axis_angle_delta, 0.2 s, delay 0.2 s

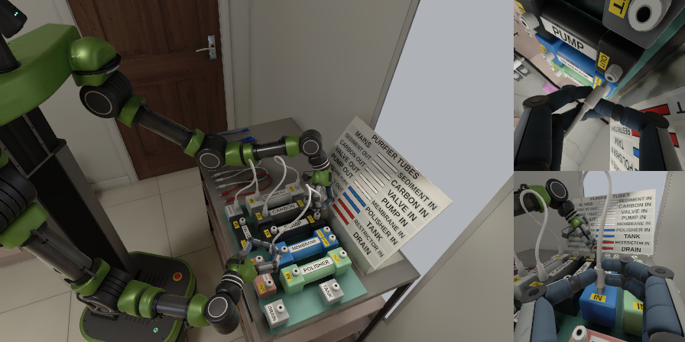R 663 -35 1000, 67 75 2, 74 -66 6, 5, tips 0 -11 126, 12 11 131, -12 12 131. L 799 148 969, 8 -74 -67, 69 52 -50, 0, tips 0 2 124, 12 -16 135, -12 2 126. Base. Camera 696 -499 1757, -13 70 -70, 98 19 1

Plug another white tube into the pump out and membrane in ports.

right position: 0.0 0.0 0.0; gripper: 0.0; thumb: 0.0 1.4 -0.9; index: 0.0 -1.4 -0.8; middle: 0.0 -1.5 -0.9
left position: 0.3 -0.3 -1.3; rotation: 0.13 0.99 0.00 2.6; thumb: 0.0 -0.4 -0.2; index: 0.0 1.8 -1.1; middle: 0.0 0.1 0.0
base: 0.0 0.0 0.0
